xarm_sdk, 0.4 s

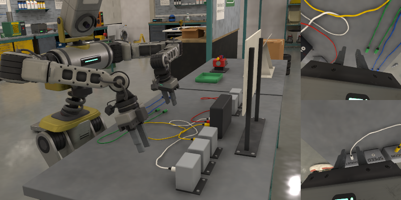R 547 -244 95, 34 6 -94, -19 98 0, 30. L 373 213 84, 6 34 -94, -98 19 0, 30. Base. Camera 1053 -924 491, -55 79 -29, 83 56 -4
right.set_servo_cartesian([546.7, -244.5, 95.2, -179.8, 20.0, -169.0])
right.set_gripper_position(234)
left.set_servo_cartesian([373.3, 213.3, 84.5, 180.0, 20.0, -100.7])
left.set_gripper_position(233)
base.move(0.0, 0.0, 0.0)

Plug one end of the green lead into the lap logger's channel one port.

right.set_servo_cartesian([546.5, -242.4, 95.9, -179.9, 19.9, -168.6])
left.set_servo_cartesian([372.4, 214.8, 84.4, 180.1, 20.0, -100.7])
base.move(-28.8, -2.3, 8.5)
